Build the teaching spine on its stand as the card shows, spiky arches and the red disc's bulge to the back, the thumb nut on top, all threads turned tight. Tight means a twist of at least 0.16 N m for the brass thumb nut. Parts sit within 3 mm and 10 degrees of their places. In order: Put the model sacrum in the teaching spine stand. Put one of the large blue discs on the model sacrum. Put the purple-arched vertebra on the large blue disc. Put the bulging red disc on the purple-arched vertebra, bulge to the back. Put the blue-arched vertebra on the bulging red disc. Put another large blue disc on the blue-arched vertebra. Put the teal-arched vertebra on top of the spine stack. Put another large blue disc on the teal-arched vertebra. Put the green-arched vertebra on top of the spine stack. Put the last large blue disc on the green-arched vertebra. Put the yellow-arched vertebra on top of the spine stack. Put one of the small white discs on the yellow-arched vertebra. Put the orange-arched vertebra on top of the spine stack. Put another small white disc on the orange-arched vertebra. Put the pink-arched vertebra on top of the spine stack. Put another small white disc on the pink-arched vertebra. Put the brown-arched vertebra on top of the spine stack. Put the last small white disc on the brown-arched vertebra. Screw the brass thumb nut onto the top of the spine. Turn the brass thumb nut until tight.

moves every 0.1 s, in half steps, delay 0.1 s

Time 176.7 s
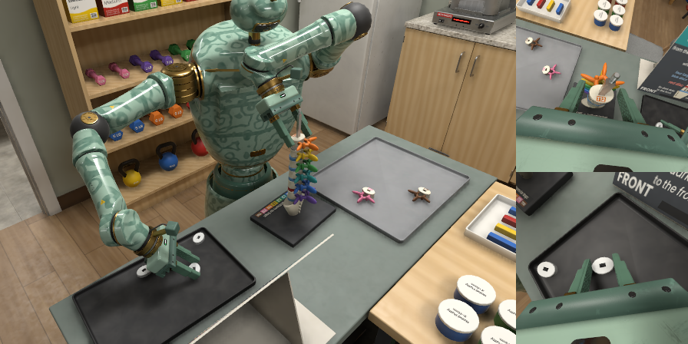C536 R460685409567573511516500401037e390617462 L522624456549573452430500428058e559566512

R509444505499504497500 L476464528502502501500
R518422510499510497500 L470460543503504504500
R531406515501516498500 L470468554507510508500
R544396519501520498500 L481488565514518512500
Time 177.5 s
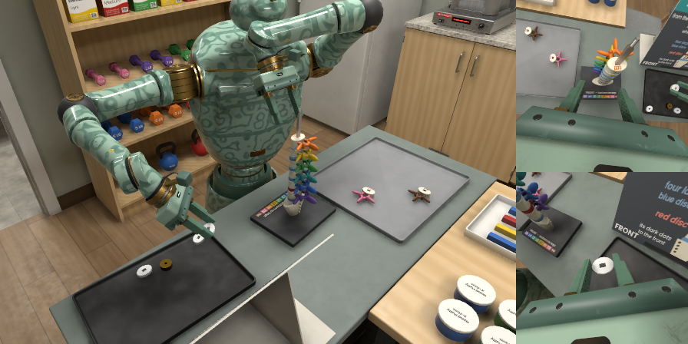C536 R473650414569572494492499400037e383604469 L519621476527585455414500448058e578567518

R572394526501534494500 L597570510515552506500
R572396526501536494500 L605568496510550503500
R575396529500538496500 L609566489504550500500
R576398532500538496500e549426486 L606564485499550497500
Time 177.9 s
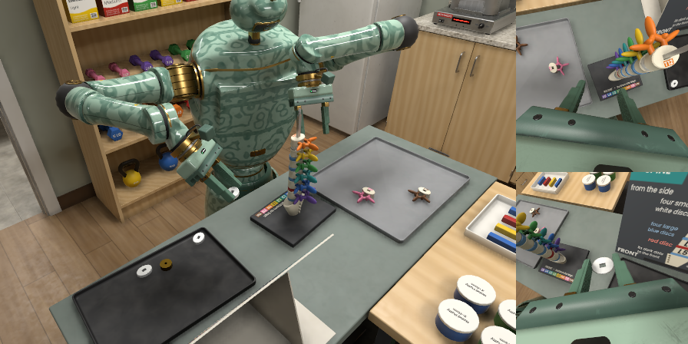C536 R488628420568570476467500406037e388595466 L540636476507590457401499484058e606584530

R576404537499536497500e560414490 L604564484496550498500
R576408544499536497500 L603566486493552501500
R577418555500532500500 L598568492487554502500
R577428567502526501500 L590568501482556504500
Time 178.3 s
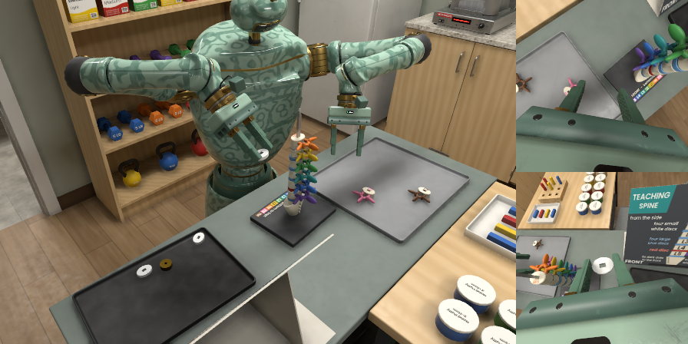C536 R504609428560568458443500418037e402576465 L562650473489588455402499521058e621600551

R576440578504520502500 L578566515480556507500
R573456583504514505500e590444506 L561558526478554511500
R565470581506508506500e582456508 L546550532478548511500
R553482570 L532540533480538512500
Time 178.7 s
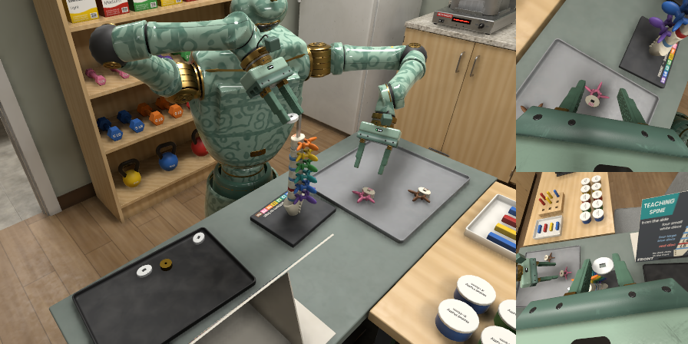C536 R520598444552571452433499426037e421563467 L577663476464580451418499558058e626612571

R537488550504500502500 L518526526485526510500
R516496525 L507510513
hold
hold
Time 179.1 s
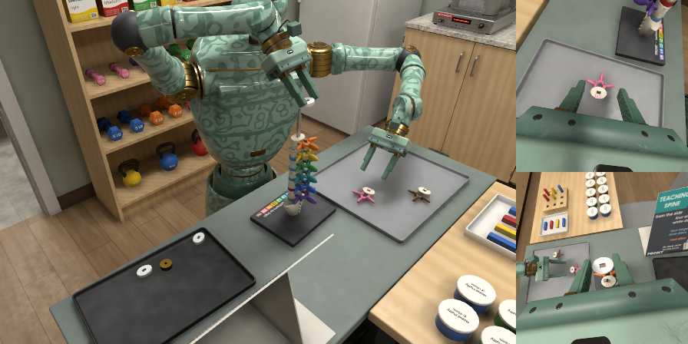C536 R527596452550573453432500427037e427560468 L580668480453573451428500569058e626615576

hold
hold
R493504510e496506495
R483508518e490514490
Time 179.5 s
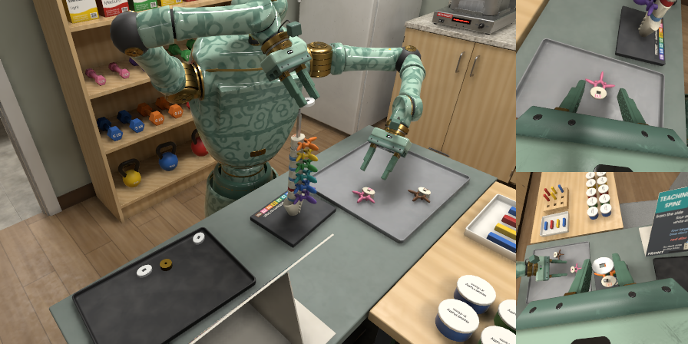C536 R527596452550573454432500427037e426561468 L580668480453573451428500569058e626615576

R478510524e486512492
R480508523
R490508515
R496510507
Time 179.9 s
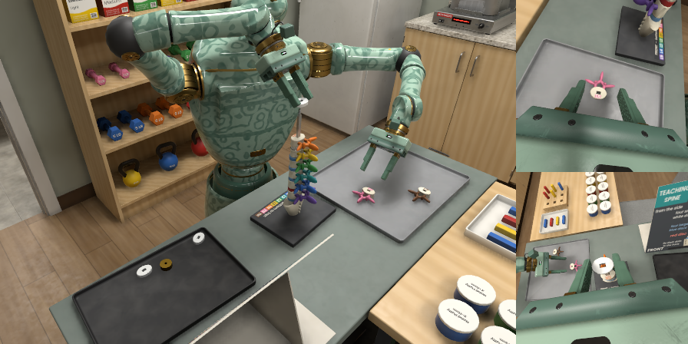C536 R523598457550573453432500427037e424562467 L580668480453573451428500569058e626615576

R501512503
R502512501
R501512503
R499512502
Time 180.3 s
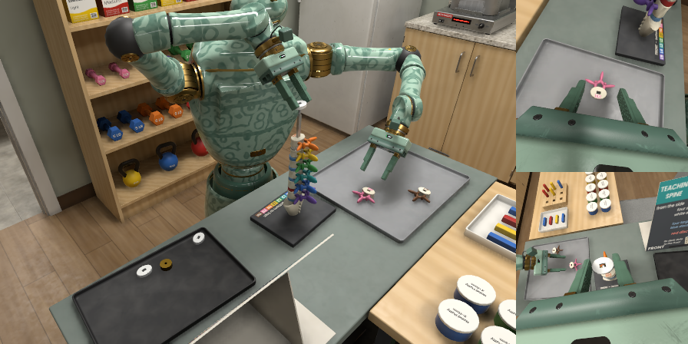C536 R523600457550573453432500427037e424563466 L580668480453573451428500569058e626615576

hold
hold
hold
R499510502 L496516498500502500500
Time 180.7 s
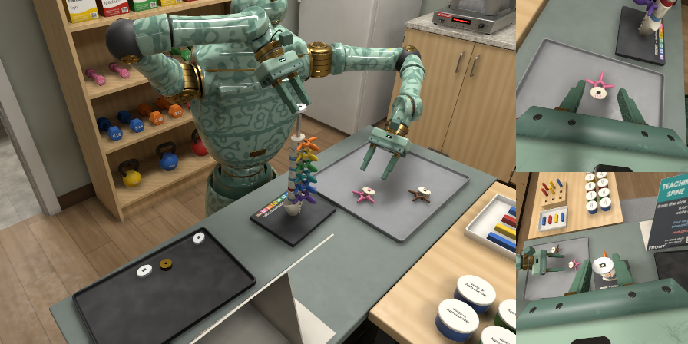C536 R523602457550573454432500427037e424563466 L580668480453573451428500569058e626615576

R499522502 L493532496
R500542500 L490544493500504500500
R500552500 L490546493
R499560502 L491546495500502500500
